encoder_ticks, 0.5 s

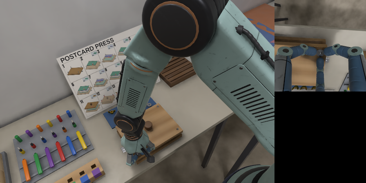R joints -36 41 120 -8 16 -26, 328 246 833, -1 0 -100, 34 94 -1, 19, tips 0 -18 133, 15 8 133, -16 9 132. Torso joints 319. Base. Camera 0 334 1559, 63 -22 -75, -42 -90 -8
1641,2516,3415,1953,2230,1750,19,0,-18,133,15,8,133,-16,9,132,319,0,0,2048

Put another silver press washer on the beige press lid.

1641,2507,3417,1956,2236,1747,25,0,-20,132,17,10,133,-18,10,132,319,0,0,2048
